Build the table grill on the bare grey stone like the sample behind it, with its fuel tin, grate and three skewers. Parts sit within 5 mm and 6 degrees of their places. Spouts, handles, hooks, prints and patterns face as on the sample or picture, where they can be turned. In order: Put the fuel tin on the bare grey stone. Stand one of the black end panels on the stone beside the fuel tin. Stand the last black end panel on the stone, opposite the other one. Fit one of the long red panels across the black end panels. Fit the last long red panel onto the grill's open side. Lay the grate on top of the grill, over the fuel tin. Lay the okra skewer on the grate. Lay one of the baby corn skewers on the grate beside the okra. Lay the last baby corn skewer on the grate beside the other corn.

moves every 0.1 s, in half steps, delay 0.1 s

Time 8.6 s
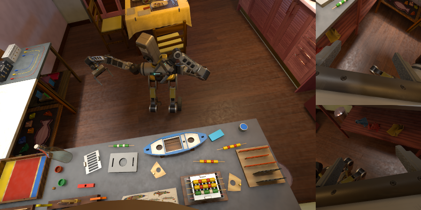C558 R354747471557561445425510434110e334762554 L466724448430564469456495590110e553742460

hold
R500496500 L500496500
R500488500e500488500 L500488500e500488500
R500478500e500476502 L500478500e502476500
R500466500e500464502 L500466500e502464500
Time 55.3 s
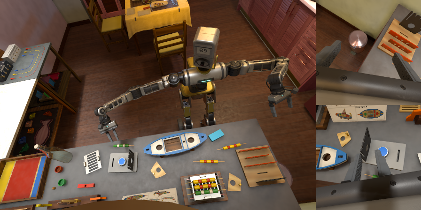C558 R395742333528569434408500461029e424730419 L658738368532573440412500453110e680727454

B500500541
R502498498 B500500548
B500500554
R502500500 B500500560
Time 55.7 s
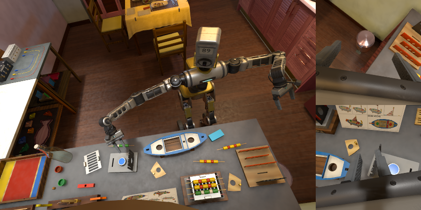C558 R412742315536569438414500450029e431730404 L669738382539573444418500442110e680727470

B500500565
R500500500 L500500502 B500500570
B500500574
R502500498 B500500577
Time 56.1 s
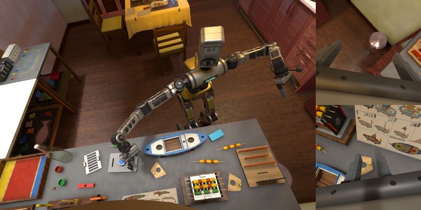C558 R443742291548569446425500434029e444730382 L682738407549573453431500428110e676727496

B500500579
B500500581
B500500582
B500500583
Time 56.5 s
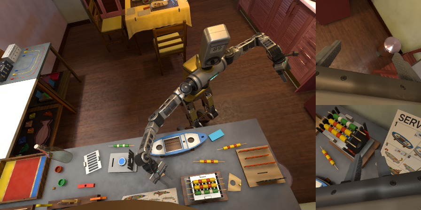C558 R488742270559570459443500418029e467731359 L691738441559573466450500413110e664727525

B500500582
B500500581
B500500579
B500500577
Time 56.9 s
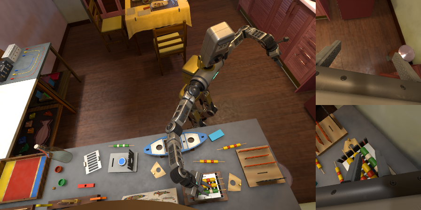C558 R537742261567570475465500406029e495731342 L692738477566573482473500404110e644727552

B500500573
B500500569
R498500500 B500500564
B500500559
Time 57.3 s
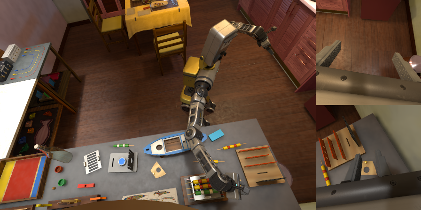C558 R583742264571570491487500401029e523731333 L685738509568573497496500400110e622727571

B500500554
B500500547
R498500500 L502500500 B500500540
R498500498 B500500533
